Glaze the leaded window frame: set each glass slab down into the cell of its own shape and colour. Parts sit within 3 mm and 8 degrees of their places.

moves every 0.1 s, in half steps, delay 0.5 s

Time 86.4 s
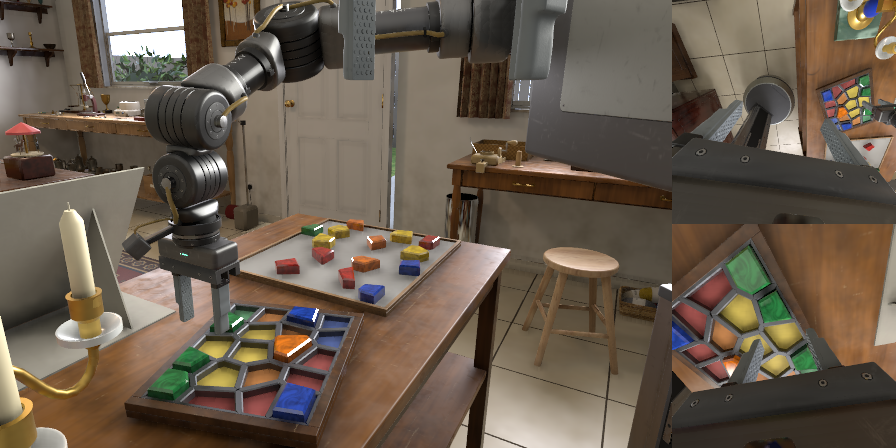C516 R449585410499600500422500562060e479486454 L510500323500600500435500576110e549404277

R527502607500582500500e545500590
R527502607500582500500
R529502605502582499500
R527498604500582500500
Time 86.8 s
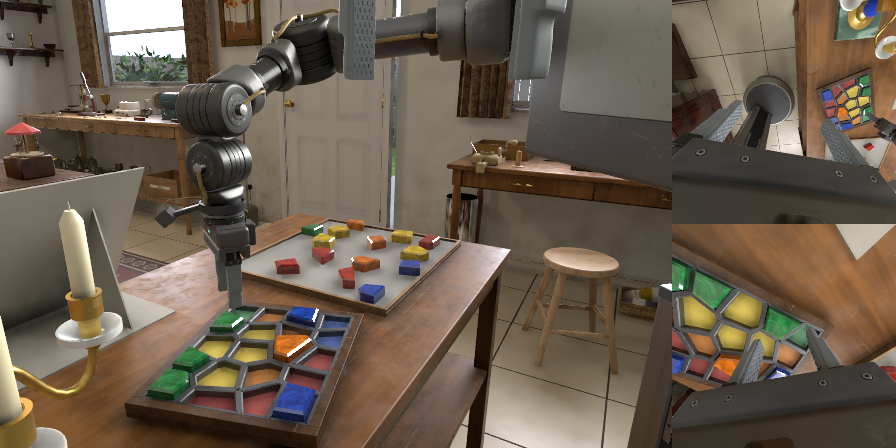C516 R453584428500600500461500592060e483487470 L510500323500600500435500576110e549404277

R526502605500582500500
R526504605500582500500
R527506604502582499500
R525504598500582500500
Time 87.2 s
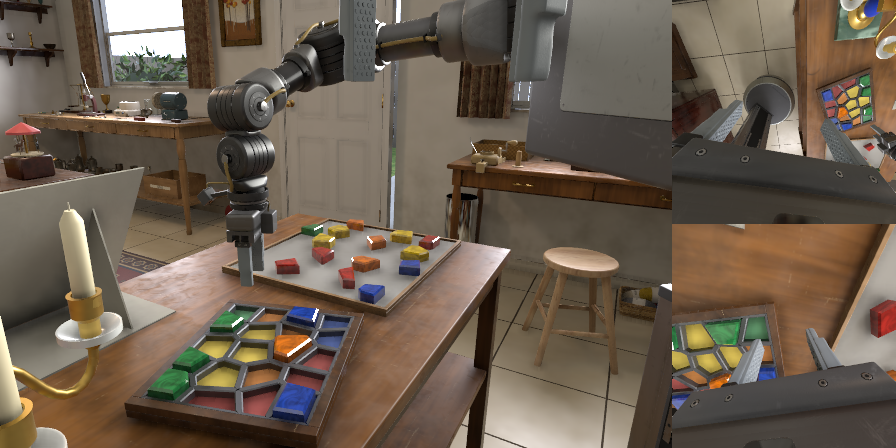C516 R459585450500600500518500598060e492488489 L510500323500600500435500576110e549404277

R523506589500576500500
R517504569500562500500e534496529
R512504544502542499500
R505502519500520500500
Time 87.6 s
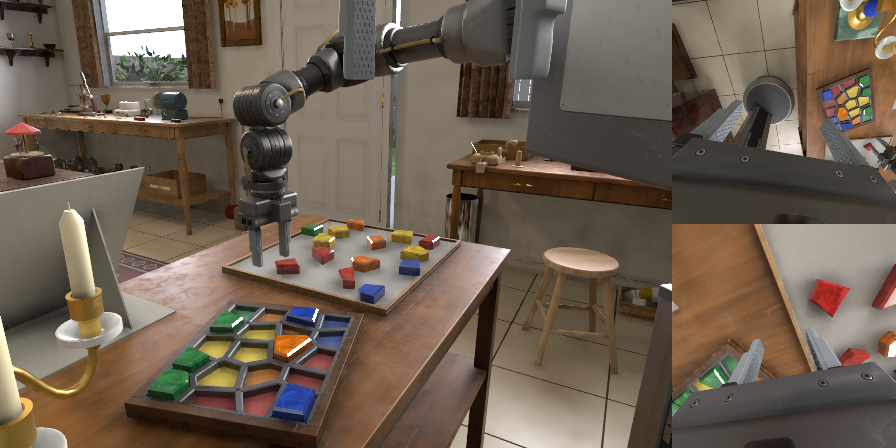C516 R465585474500600500574500567060e507489507 L510500323500600500435500576110e549404277

hold
hold
R499498498
hold
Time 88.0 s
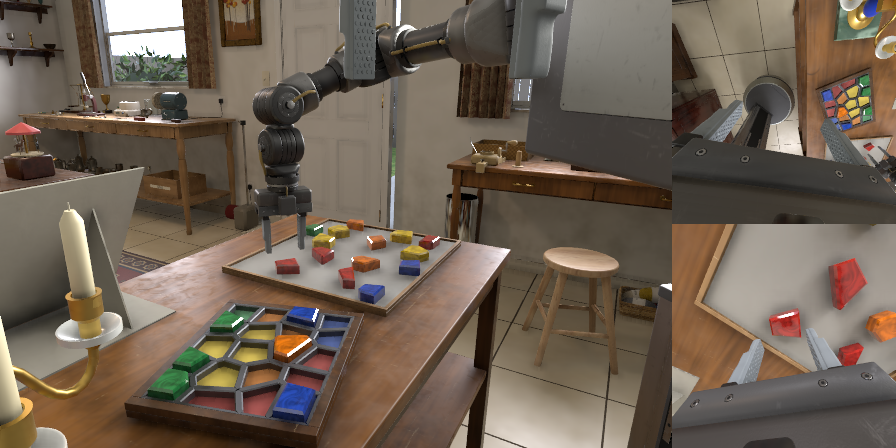C516 R468586488500600500595500531060e514489514 L510500323500600500435500576110e549404277

hold
hold
hold
hold
R499516498
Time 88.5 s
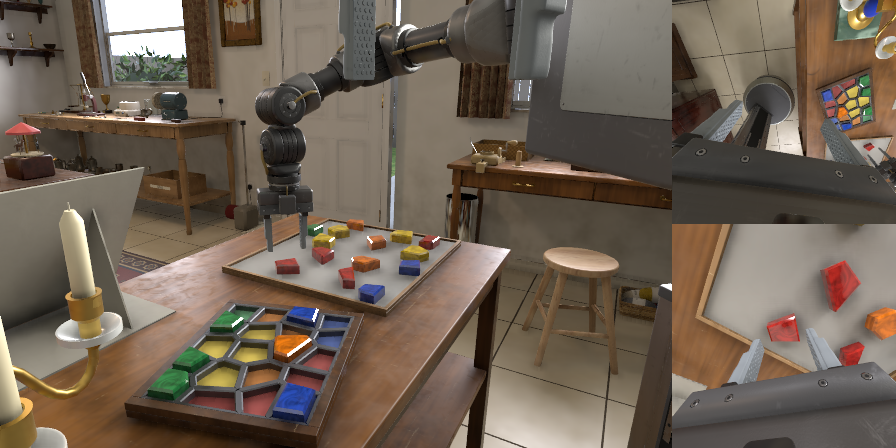C516 R468586489500600500597500526060e515488515 L510500323500600500435500576110e549404277

R497532497
R499540498503500500500
R499534498
R500526500
R500518500
R501510502
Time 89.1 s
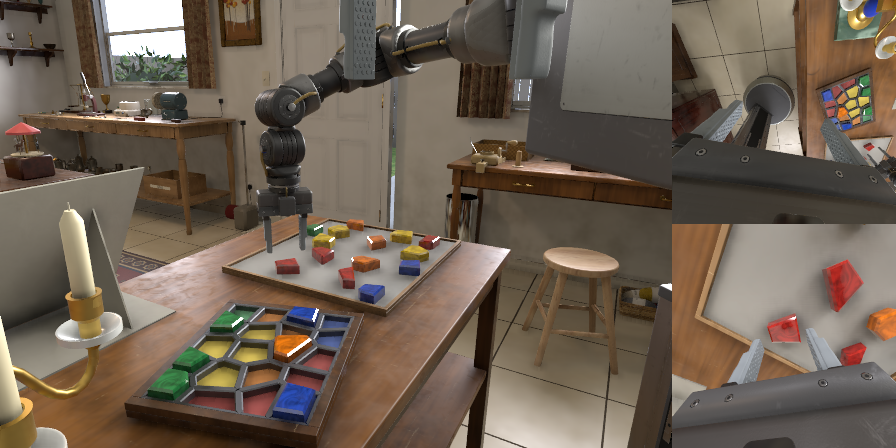C516 R468589489500600500596500526060e514490514 L510500323500600500435500576110e549404277

hold
hold
hold
R502500499500500500460
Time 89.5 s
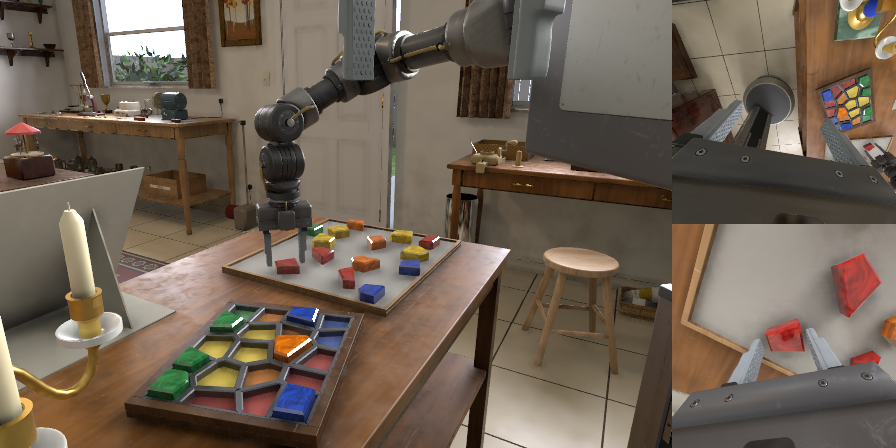C516 R468595489500600501597500526060e513493512 L510500323500600500435500576110e549404277

R502500499500500500460
R500500500500500500460
R500500500500500500460
R500500500500500500490
R500500500500500500490
R500494500498500501490
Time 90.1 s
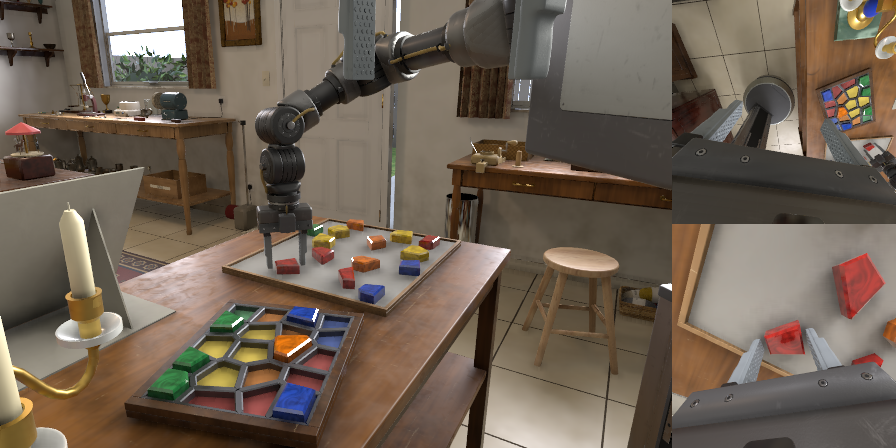C516 R468596489500600501597500526060e513493512 L510500323500600500435500576110e549404277

R500482500497500500500
R500466500
R499456498
R501456494500490500500
R504466486500474500500
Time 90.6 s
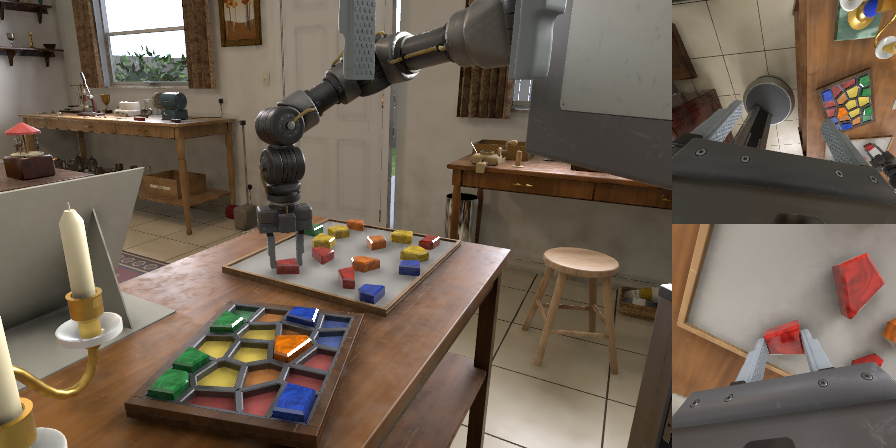C516 R468596489500600501597500526047e513493512 L510500323500600500435500576110e549404277

R508476475500452500500
R510480461500434500500e491484495
R511482450500422500500
R513484440500418500500
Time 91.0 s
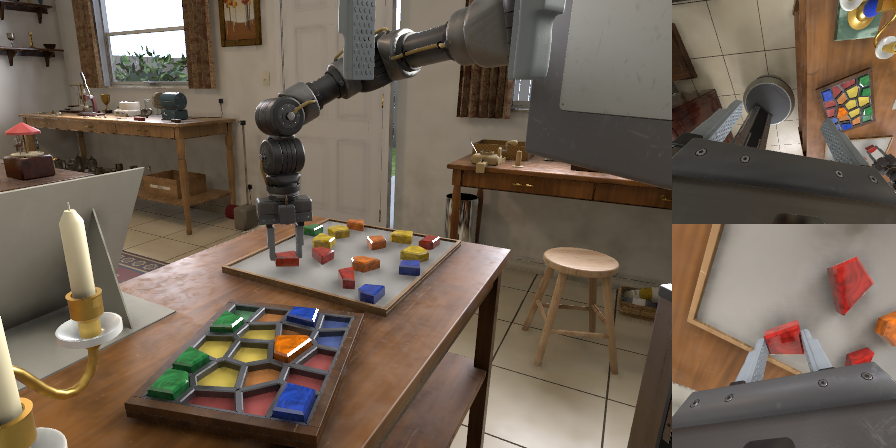C516 R468589488500600500596500527047e515489514 L510500323500600500435500576110e549404277

R517488435500418500500
R518492434500418500500
R516496433500418500500
R516498433499418498500e469498471
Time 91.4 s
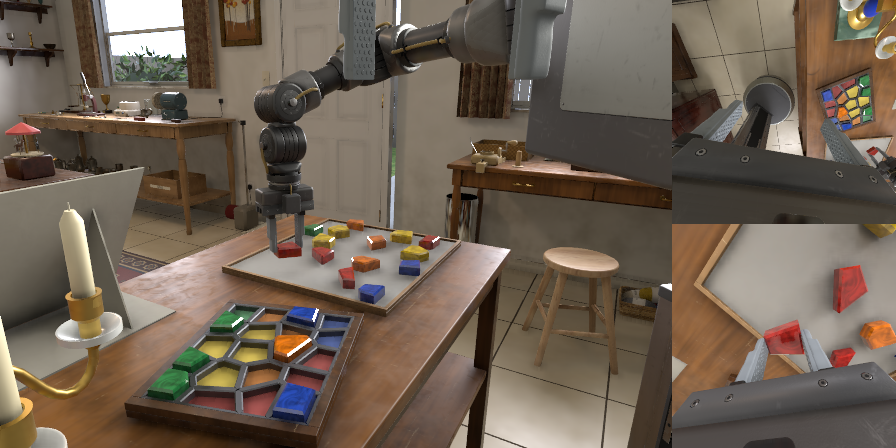C516 R469585484500600500585500553047e514488514 L510500323500600500435500576110e549404277

R515498436500420500500e466494468
R517498435500418500500
R517500435500418500500
R517500435499418498500
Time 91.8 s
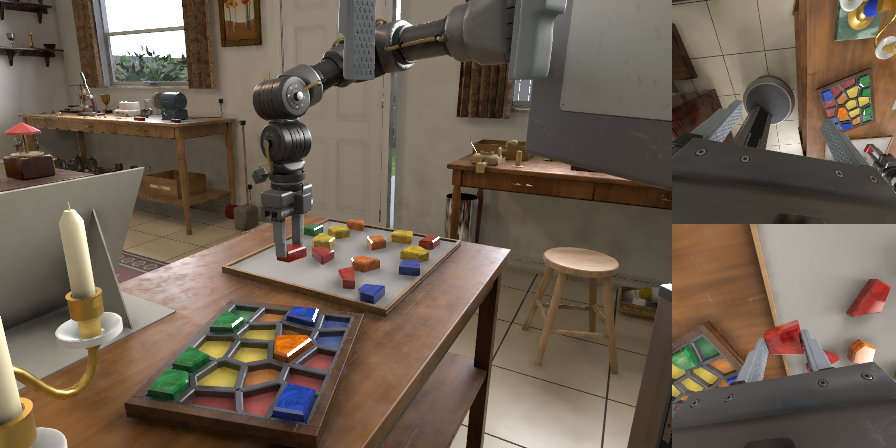C516 R473582470500600500534500594047e509487509 L510500323500600500435500576110e549404277

R517500435499418498500
R517500435500420500500
R517500435500420500500e464498452
R517500435500420500500e463494448
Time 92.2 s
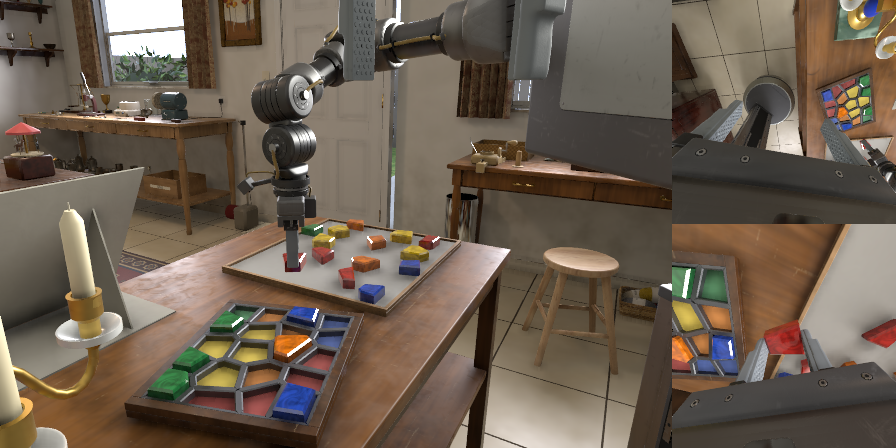C516 R475582458500600500485500599047e504486505 L510500323500600500435500576110e549404277

R516500433500418500500
R516502433500418500500
R517504435499418498500
R517504435499418498500
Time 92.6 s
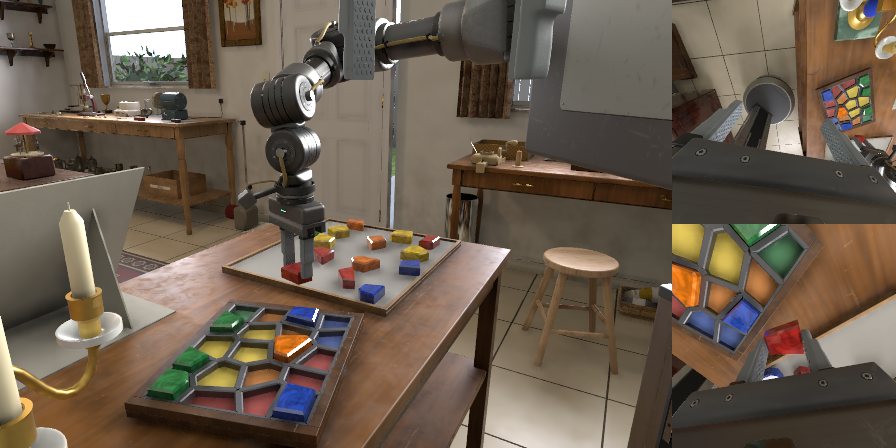C516 R479582444500600500428500570047e495487494 L510500323500600500435500576110e549404277

R517504435500420500500
R517504435498420501500
R517506435498418501500
R515506436500418500500e478500428
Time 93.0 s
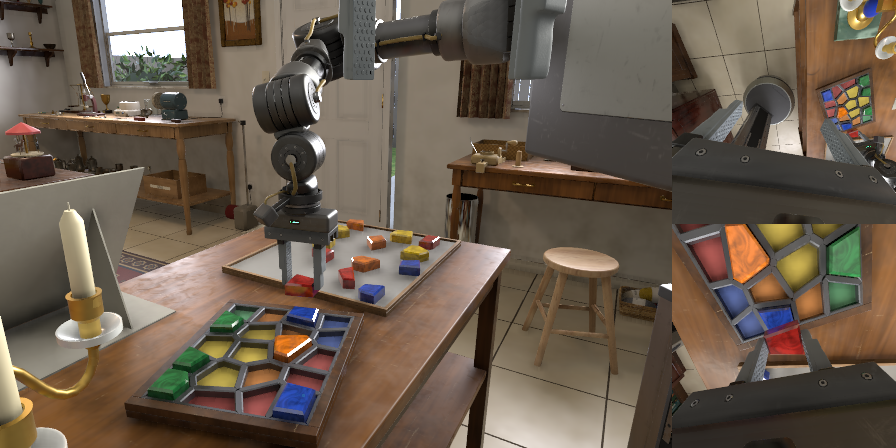C516 R482583430500600501402500519047e488487482 L510500323500600500435500576110e549404277

R515508436500418500500e479498427
R515510436500418500500
R514512445500426500500
R510510458500438500500
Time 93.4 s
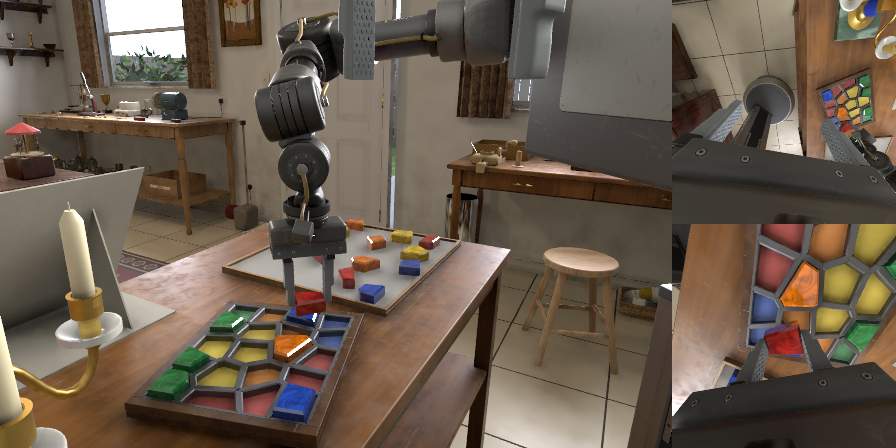C516 R485584419500600500405500470047e484488473 L510500323500600500435500576110e549404277

R507506474500456500500
R504502489
hold
hold
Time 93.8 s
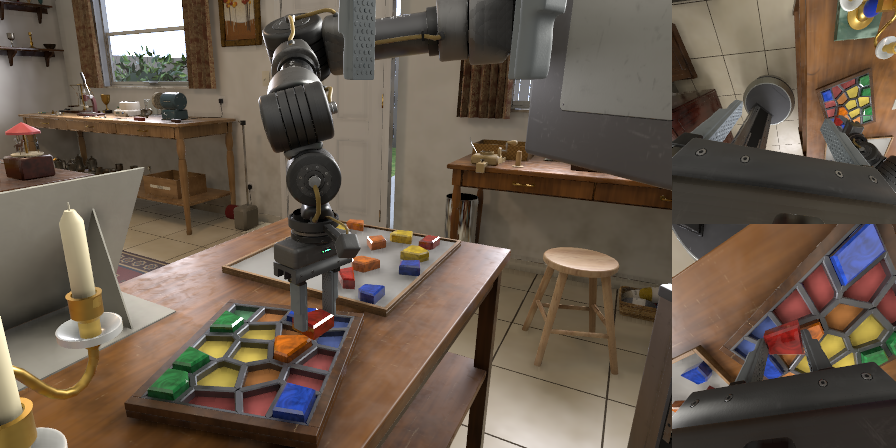C516 R489585406500600500437500423047e480488458 L510500323500600500435500576110e549404277

hold
hold
hold
R501500502
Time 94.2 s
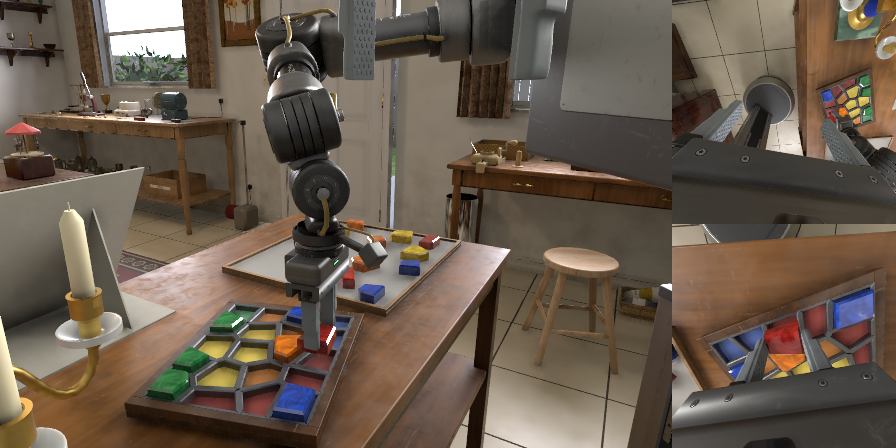C516 R490587399500600501465501406047e478489451 L510500323500600500435500576110e549404277

R501500502500498500500
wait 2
R500512500
R499526498497500500500
R499528498
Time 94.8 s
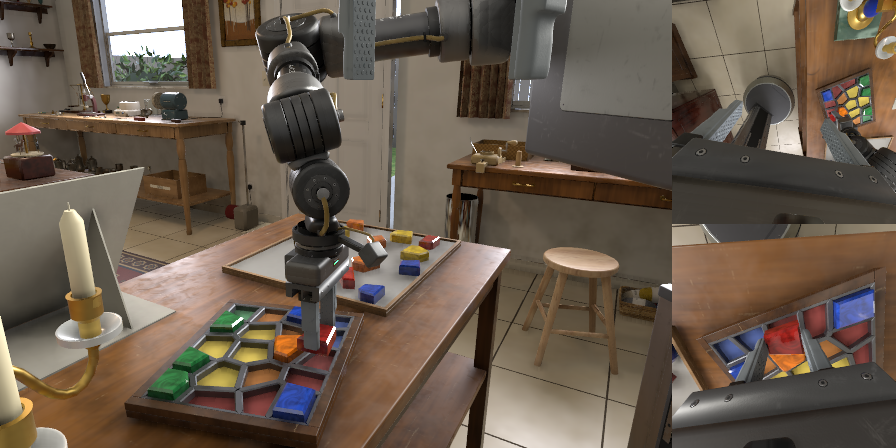C516 R490587400500600501465500406047e478489451 L510500323500600500435500576110e549404277

R500520500
R500516500
R500516500
R500512500
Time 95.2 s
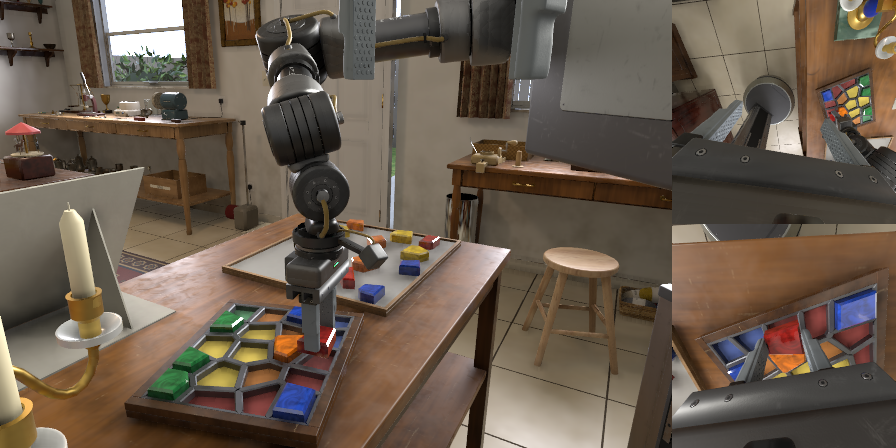C516 R490589400500600501465500406047e479490451 L510500323500600500435500576110e549404277

R502508499
hold
hold
hold
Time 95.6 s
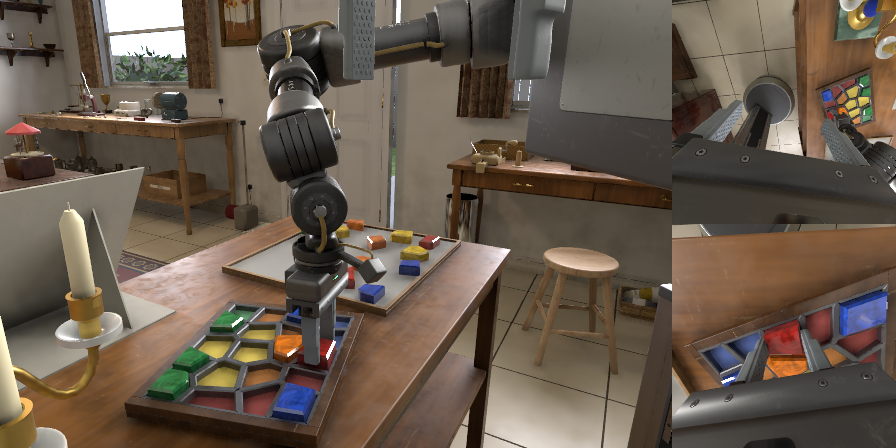C516 R490593399500600499465499406047e479494452 L510500323500600500435500576110e549404277

R501502502500500500517
hold
hold
hold
R500494500
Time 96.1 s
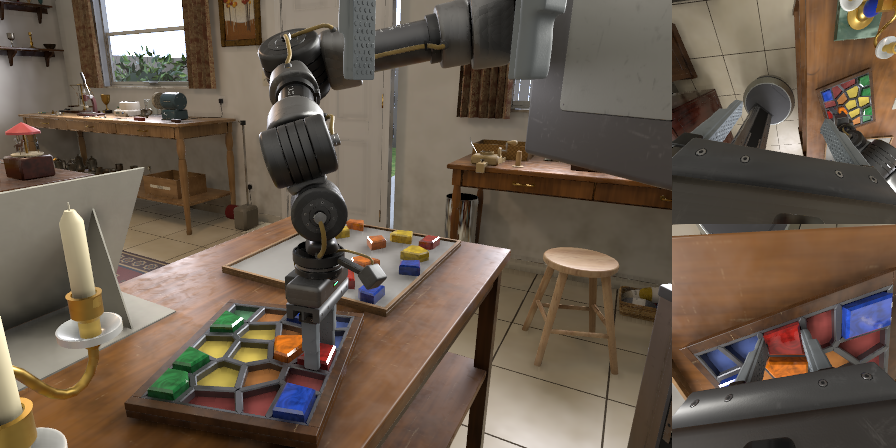C516 R490595399500600499465499406047e479495451 L510500323500600500435500576110e549404277

R500486500501500502500
R500474500
R500462500
R499460508502510499500
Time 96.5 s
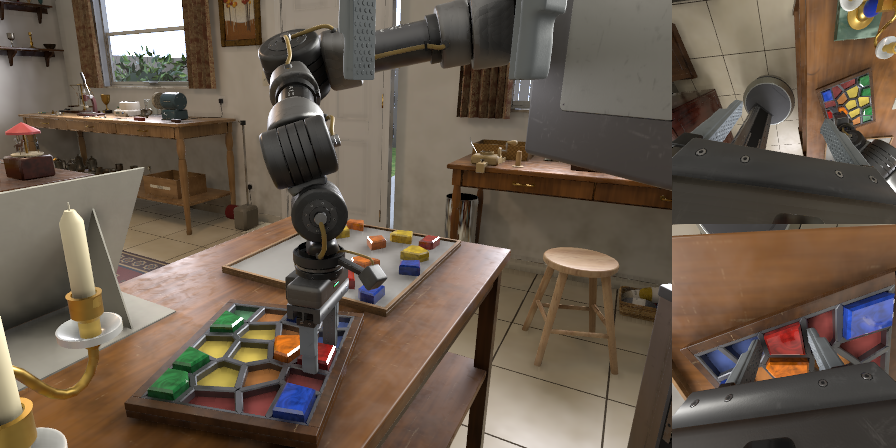C516 R490595400500600499465499406064e479496452 L510500323500600500435500576110e549404277

R499470524502524499500
R498482548500544500500
R500486577500560500500
R501490600500570500500e525486604
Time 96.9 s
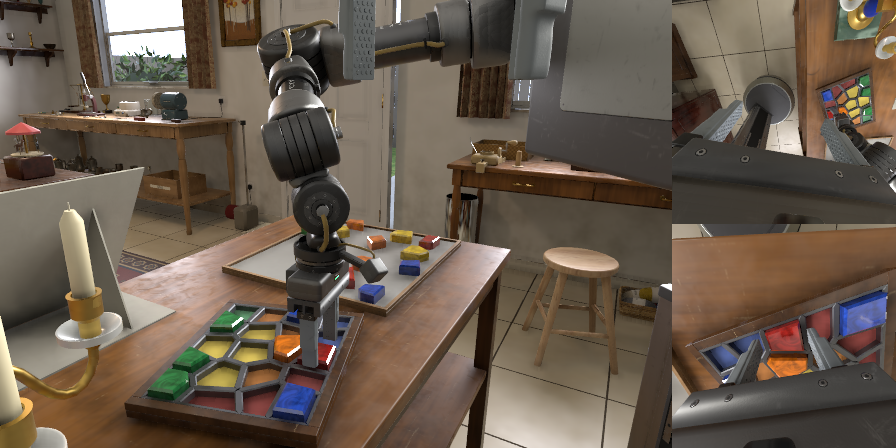C516 R490590400499600500465500406064e479492452 L510500323500600500435500576110e549404277

R503492618500576500500e538486623
R508496627500576500500e552488631
R515498630500574500500
R522500629500574500500
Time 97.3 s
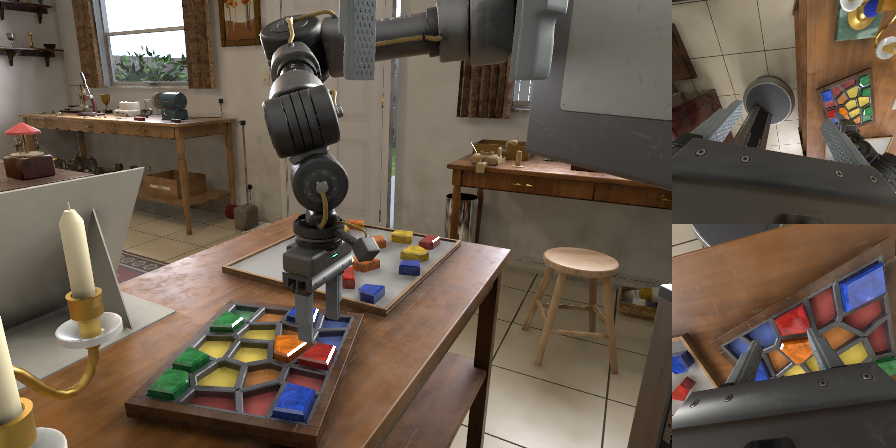C516 R490586406500600500446500416064e479489457 L510500323500600500435500576110e549404277

R528500627500574500500
R532500626502574499500
R537500622502574499500
R544500621500574500500
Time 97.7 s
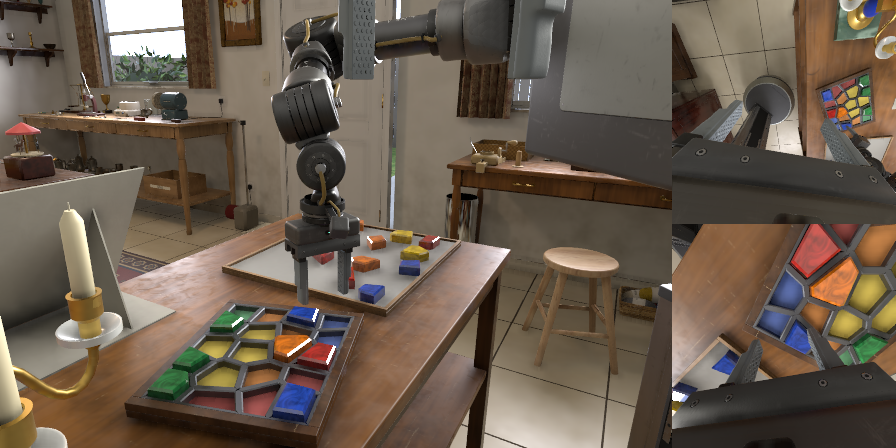C516 R491584430500600500411500454064e487487480 L510500323500600500435500576110e549404277

R550500619500574500500
R557500616500574500500
R563500613502574499500
R569500611502574499500
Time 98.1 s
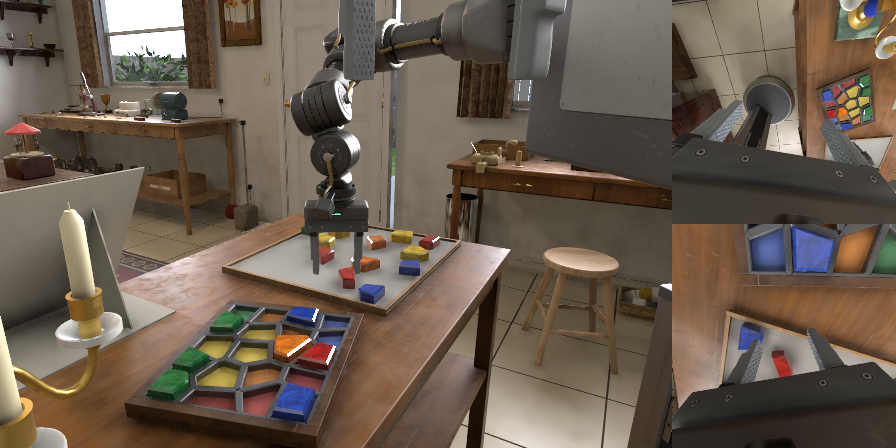C516 R497584459500600500401500511064e510486510 L510500323500600500435500576110e549404277

R573500606501574502500
R577500602501574502500e644490528
R583500600500574500500e643492518
R587502594500574500500e640494508
